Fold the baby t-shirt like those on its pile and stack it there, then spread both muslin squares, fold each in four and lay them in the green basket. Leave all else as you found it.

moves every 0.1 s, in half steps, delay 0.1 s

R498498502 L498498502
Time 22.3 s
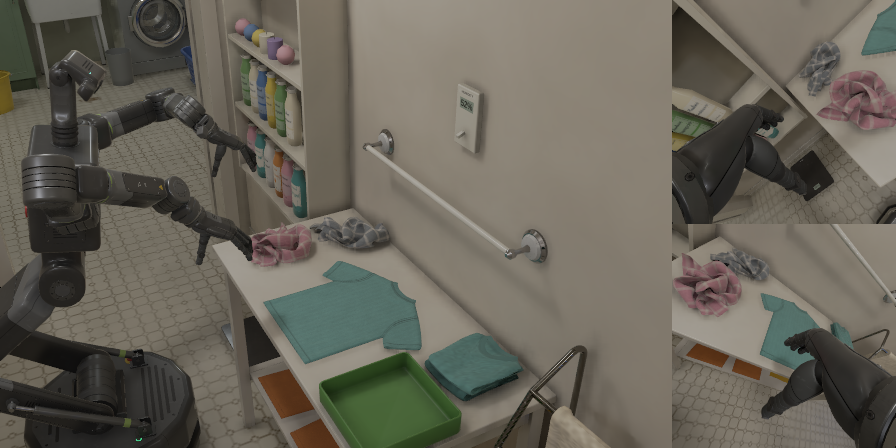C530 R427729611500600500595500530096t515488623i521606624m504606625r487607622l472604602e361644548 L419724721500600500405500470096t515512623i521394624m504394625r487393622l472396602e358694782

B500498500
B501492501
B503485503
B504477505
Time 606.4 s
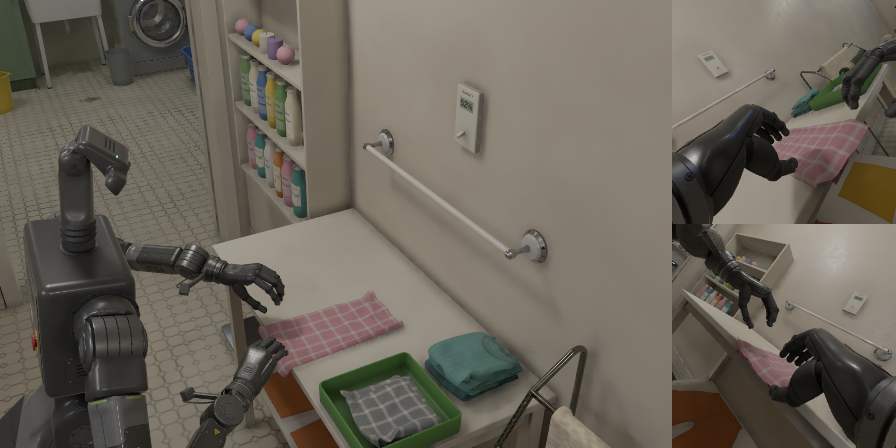C530 R456765554529563572524423559049t515515624i521579625m504578625r487579622l472581610e414752430 L453754594565573479431568523039t515480624i521426626m504426626r487426622l472424610e339747647

R498512500504498499500 L456524464495498485500t500503500i500497500m500497500r500497500l500496500
R500506500502500498500l500502500 L464526468495496485500t500504500i500496500m500496500r500497500l500496500
R500502500 L471526472495496485500r500497500
L481528476496498489500
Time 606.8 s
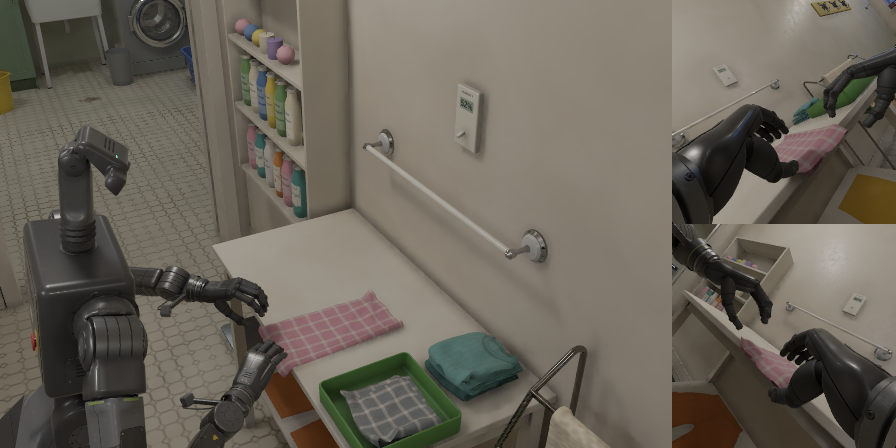C530 R455768554529562573523421557053t515513624i521581625m504582625r487581622l472584609e410754432 L444759586574563479439577518048t515485624i521421626m503421626r487421622l472419610e322756630

L488530481
L495532485
L499534487
L500530492
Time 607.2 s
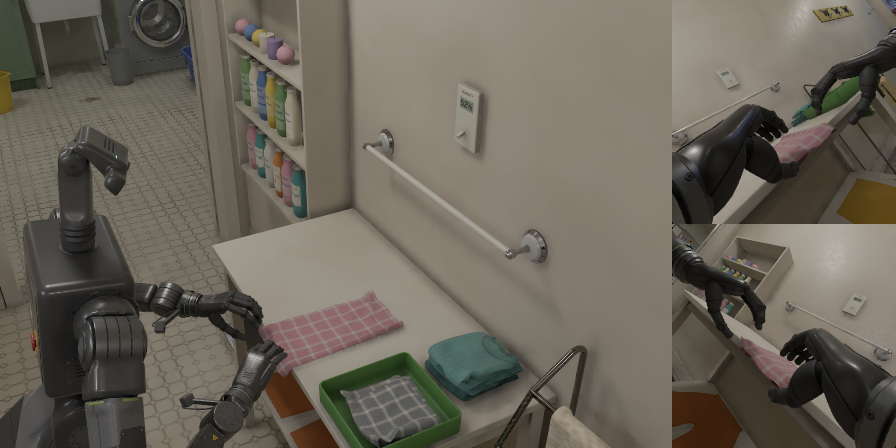C530 R455768554529562573523421557054t515513624i521581625m504582625r487581622l472584609e410754432 L442765583576561478441579517049t515485624i521421626m503421626r487421622l472419610e319758625

hold
hold
hold
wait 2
R502500500 L504500501
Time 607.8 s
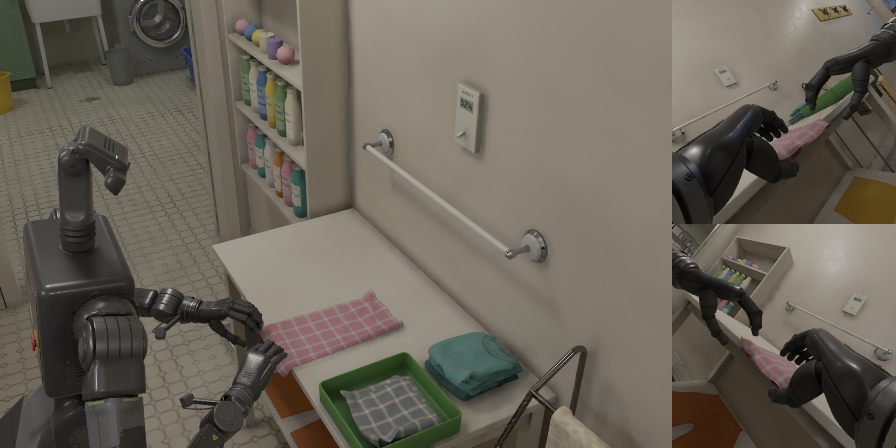C530 R455768554529562573523421557054t515513624i521581625m504582625r487581622l472584609e410754432 L442768582576562478441579517049t515485624i521421626m503421626r487421622l472419610e318759623

R504500501 L506502499
hold
hold
hold
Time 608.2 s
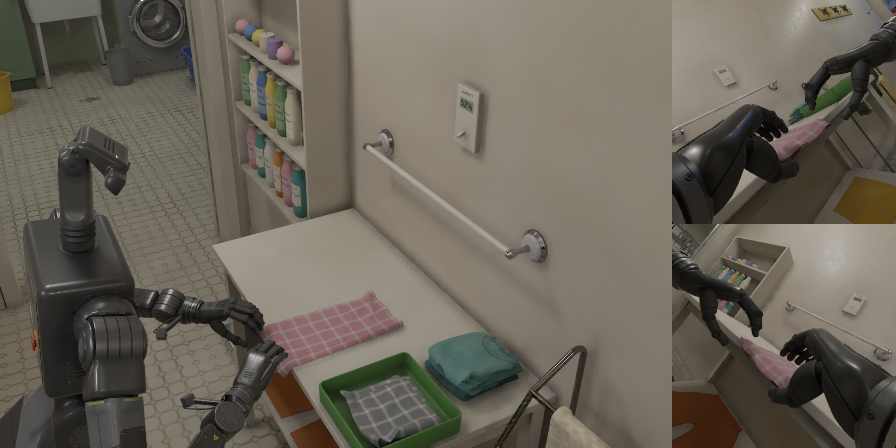C530 R455768554529562573523421557054t515513624i521581625m504582625r487581622l472584609e411754432 L443768582576562478441579517049t515485624i521421626m503421626r487421622l472419610e319760623

R506508509t500498500i500502500m500501500r500502500l500501500 L510508502t500502500i500499500m501499500r500499500l500498500
R512514519t500497500i500503500m500502500r500503500l500502500 L522516503i500498500m501498500r500498500
R519518524t500496500i500504500m500503500r500504500l501503500 L532518503t500504500i500496500m500496500r500496500l500496500
R523514527t500498500i500502500r500502500 L536512503t501502500i500498500m500498500r500498500l500498500
R525510526t500497500i500503500m500503500r500503500l500502500 L537508508t501503500i500497500m500497500r500497500l500497500
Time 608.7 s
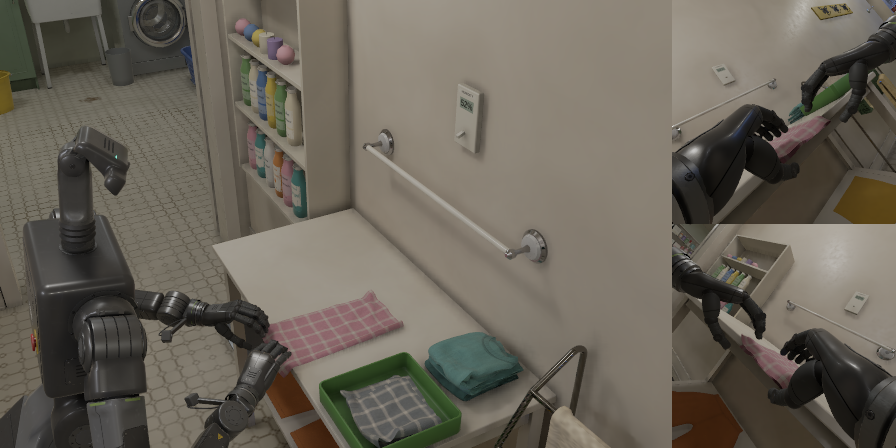C530 R458771557529562573523422557060t515510624i521584625m504584625r487585622l472587609e414757436 L447771582576562478441579517055t514488624i521418626m504418626r487418622l472415610e324762623

R530506523 L536506512
R531502519 L532502513t500502500
R530498514t501500500i500499500m500499500r500499500l500499500 L528500512
R522496511 L520498510
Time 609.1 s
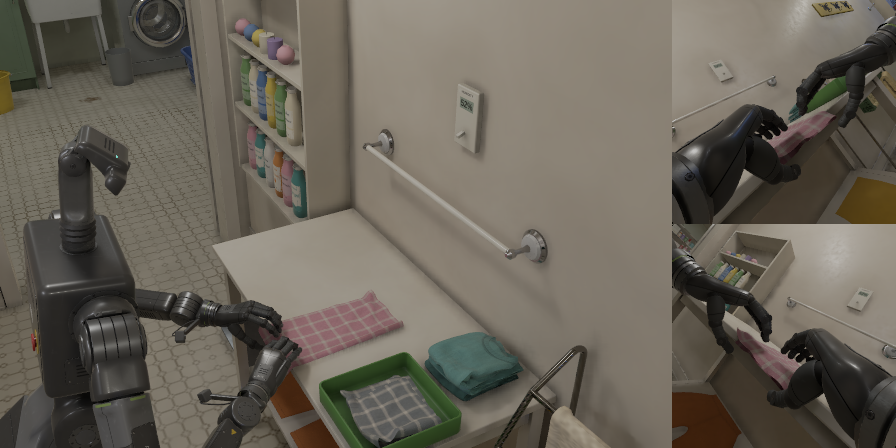C530 R463772562529562573523421557064t515508624i521586625m504586625r487587622l472589609e418758439 L453772584576562478441579517059t515490624i521416626m504416626r487416622l472413610e330763625

R517496508t500503500i500497500m500497500r500497500 L515496507t500498500i500502500m500502500r500502500l501502500
R510494502t500504500i500499500m500499500r500494500l500495500 L507494506t500495500i500501500
R504492499t500510500i499496500m500498500l500494500 L500492502t500498500m500502500l500501500
R499490496t500504500i500495500m500496500l500497500 L494490501t500499500r500505500l500504500
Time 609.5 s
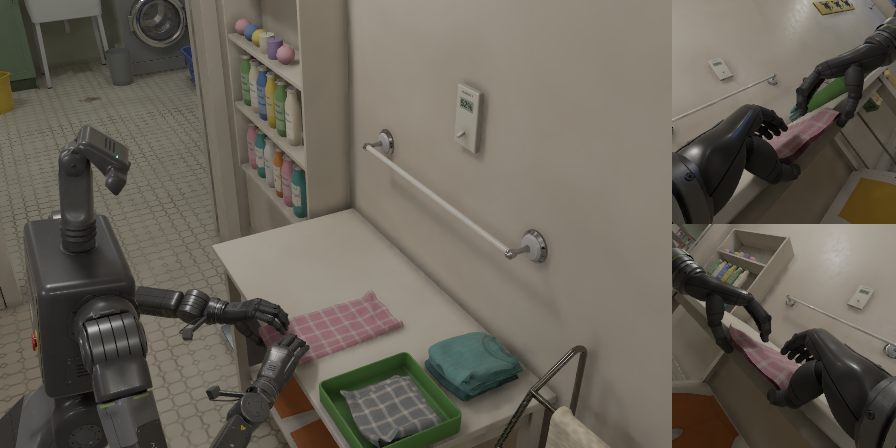C530 R467771563529562573523422557058t515511624i521584625m504584625r487582622l472584610e423757441 L457771586576562478441579517055t515488624i521417626m504417626r487417622l473415610e333763626

R497492495t500505500i500496500m500498500r500497500l500497500 L492492500t500492499i500505499m500503499r500506500l500506500
R497492495t501514498i500491499m500494499r500495500l500496500 L492492500t500498500i500502500m500503500r500502500l500500499
R497492495t500503500i500496500m500496500l500497500 L494492501t500496500i500505500m500505500r500503500l500502499
R498494498i500498500m500496500l500498500 Lt500498500i500505500m500505500l500503500
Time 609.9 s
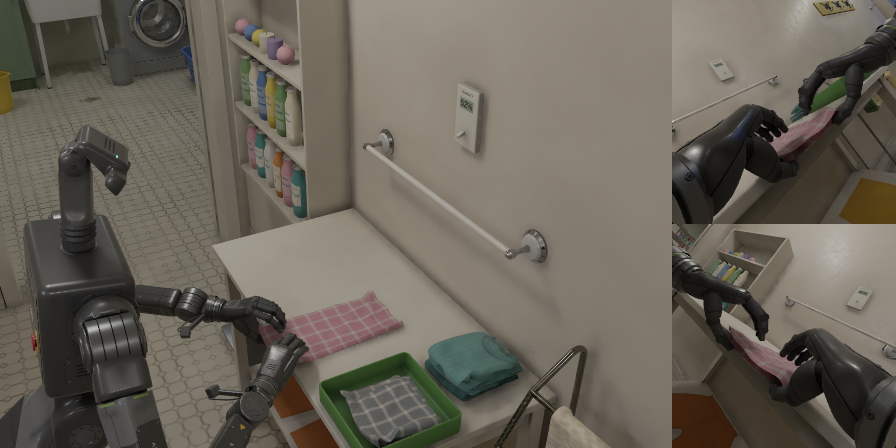C530 R467770562529562573523422558045t515519624i521578625m504580625r487578622l472580610e423757440 L455770586576562478441579517048t515483624i521420625m504420625r487422622l473419609e332762627

Rm500497501 Li500502500m500501500r500504500l500506500
Lt501487498i500506499m500503499r500505500l500505500
Lt500499500i500501500m500501500r500500499l500501500
Lt500496500i500504500m500503500r500504500l500503500
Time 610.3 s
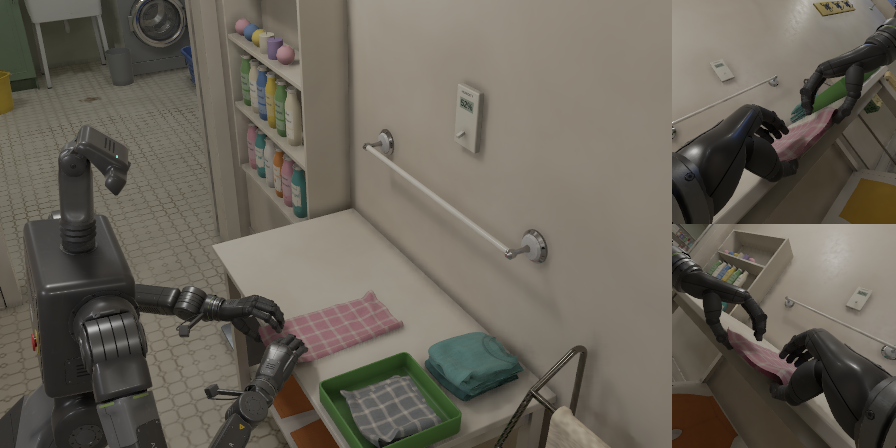C530 R466769562529562573523422557042t515519624i521576625m504576625r487576622l472578610e423756439 L455769586576562478441579517039t516479624i521425625m504424625r487426622l473424609e331762627

Lt499506501i500499500m500500501r500498500l500498500
Rm500499500r500499500l500501500 Lt499502500i499500500r500501500l500501500
R500498498t500501500i500499500r500496500l500496500 L498498502t499500500i499500500m500501500r500503500l500503500
R499494496t500508499i500496500m500498499r500494500l500494500 L495494503t500493499i500504500m500502499r500505500l500505500
R497492495t500503500i500498500m500497500r500497500l500500499 L493492503t500498500i501502500m500504499r500502500l500502500
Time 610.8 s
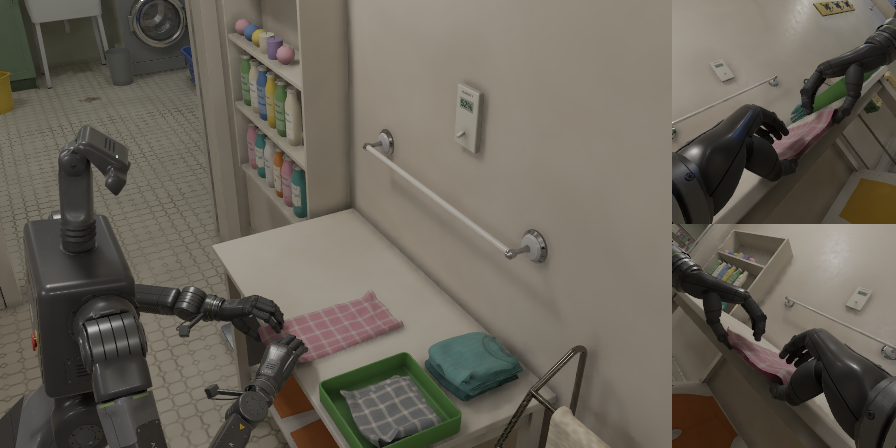C530 R466769562529562573523422557042t515518624i521575625m504574625r487574622l472578610e423756439 L455769586576562478441579517038t515479624i520426625m504425626r487428622l472426609e331762627

R497494495t500504500i500495500m500495500r500495500l500497500 L493494503t500497500i501504500m500506500r500503500l500503500
R499496496t500503500i500495500r500494500l500495500 L493496505i500504500m500504500r500505500l500505500
R499496496t500504500i500495500m500495500 L493496505t500497500i500505500m500505500r500505500l500505500
R496498497t500508500i500495500m500495500r500494500l500495500 L493498503t500492500i500505500m500505500r500505500l500505500
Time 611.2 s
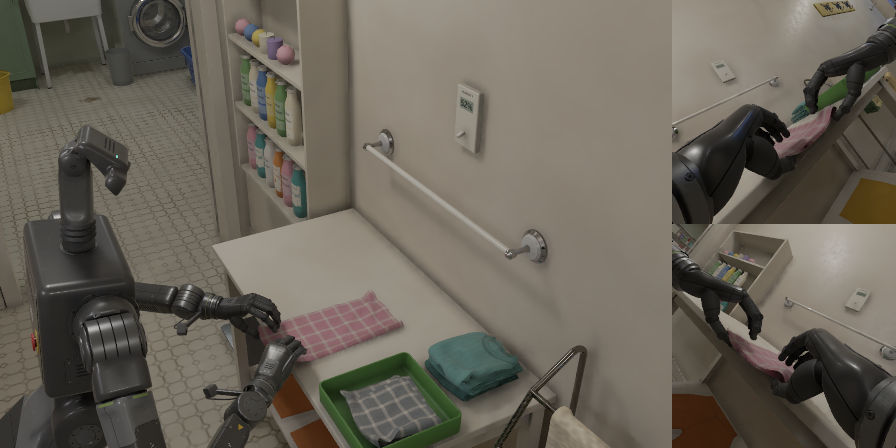C530 R466768561529562573523422557031t515524624i521570625m504570625r487567622l472572609e423756438 L453768586576562478441579517028t515475624i521431625m504431625r487433622l472431609e330761628

R496500497t500504500i500495500m500495500r500495500l500494500 L495500503t500497500i500505500m500505500r500505500l500505500
R498502498t500507500i500491500m500495500r500494500l500494500 L495502503t500493500i500504500m500505500r500505500l500505500
R498502498t500503500i500495500m500495500r500495500l501494500 Lt500497500i500504500m500505500r500505500l500505500
R498502498t500503500i500495500m500495500l501495500 L498502502i500504500m500505500
